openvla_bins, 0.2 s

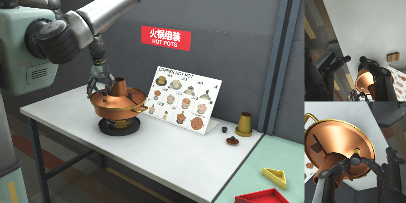R -237 -56 1374, 5 83 56, -94 23 -25, 23, tips 0 -21 144, 23 81 144, 0 20 146, -23 78 145. L -503 -226 1556, 0 91 41, 81 -24 53, 21, tips 0 20 145, 23 -102 129, 0 -19 146, -23 -103 129. Base. Camera 748, 1 -92 -40

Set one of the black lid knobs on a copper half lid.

128 132 130 133 125 134 17 128 128 128 128 128 128 128 128 128 128 128 128 128 128 128 128 128 128 44 128 128 128 128 128 128 128 128 128 128 128 128 128 128 128
